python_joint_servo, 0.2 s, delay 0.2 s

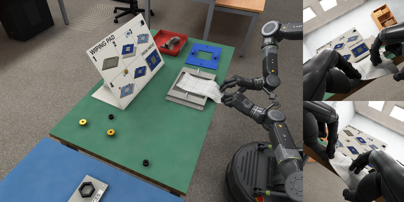R joints 69 31 -120 118 -46 -79 119, 438 -8 -5, 67 35 -65, 63 19 75, 42, tips 15 18 124, 23 75 126, 6 75 125, -10 40 66, -22 39 59. L joints 31 47 -76 125 -54 -55 99, 430 72 16, 69 -32 -65, -64 15 -75, 0, tips 14 -39 125, 23 -49 125, 7 -50 126, -10 -43 56, -22 -42 51. Torso joints 224. Base. Camera 467 858 720, 28 -65 -71, -92 -40 0
right.servo_j([1.202, 0.548, -2.101, 2.051, -0.799, -1.372, 2.070])
right.gripper.move(0.042)
right.move_thumb(0.015, 0.018, 0.124)
right.move_index(0.023, 0.075, 0.126)
right.move_middle(0.006, 0.075, 0.125)
right.move_ring(-0.010, 0.040, 0.066)
right.move_little(-0.022, 0.039, 0.059)
left.servo_j([0.545, 0.821, -1.330, 2.189, -0.939, -0.961, 1.726])
left.gripper.move(0.000)
left.move_thumb(0.014, -0.039, 0.125)
left.move_index(0.023, -0.049, 0.125)
left.move_middle(0.007, -0.050, 0.126)
left.move_ring(-0.010, -0.043, 0.056)
left.move_little(-0.022, -0.042, 0.051)
torso.move(0.224)
base.move(0.000, 0.000, 0.000)

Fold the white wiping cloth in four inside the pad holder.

right.servo_j([1.250, 0.551, -2.084, 2.025, -0.754, -1.321, 2.089])
right.move_ring(-0.010, 0.040, 0.065)
right.move_little(-0.021, 0.039, 0.059)
left.move_thumb(0.017, -0.060, 0.117)
left.move_index(0.021, -0.040, 0.122)
left.move_middle(0.005, -0.041, 0.122)
left.move_ring(-0.011, -0.042, 0.056)
